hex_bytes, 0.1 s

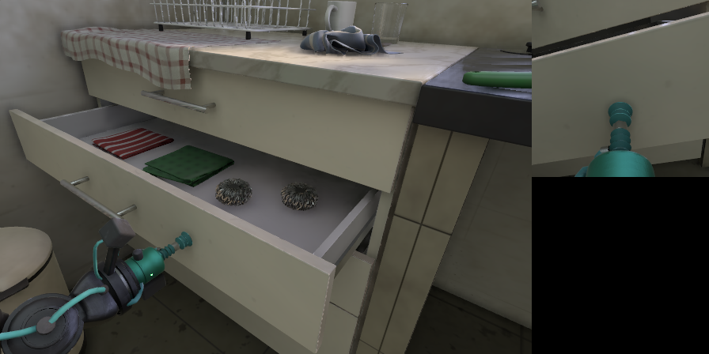R -109 305 365, 60 0 80, 80 0 -60, 40. Camera 337, 1 47 88, 100 -3 0

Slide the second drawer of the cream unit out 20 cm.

8007FF800800800800000
